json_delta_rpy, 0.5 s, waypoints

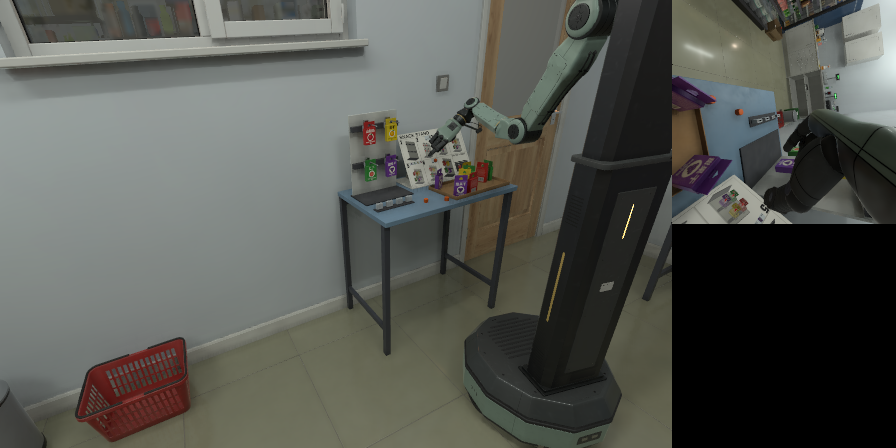R 637 195 208, 47 39 -79, -64 77 0, 44, tips 19 13 149, 20 100 150, 8 52 90, -13 48 80. Base. Camera -875 985 622, 89 -16 -43, -21 -98 -8

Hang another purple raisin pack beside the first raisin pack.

{"arm": {"position": {"x": 9.6, "y": -41.1, "z": -67.0}, "rotation": {"roll": 0.1, "pitch": 0.0, "yaw": 2.0}, "thumb": {"thumb_x": -0.6, "thumb_y": -0.6, "thumb_z": -0.1}, "index": {"index_x": 0.0, "index_y": 0.1, "index_z": 0.0}, "middle": {"middle_x": 0.0, "middle_y": 0.0, "middle_z": 0.1}, "ring": {"ring_x": 0.0, "ring_y": 0.0, "ring_z": 0.3}}}
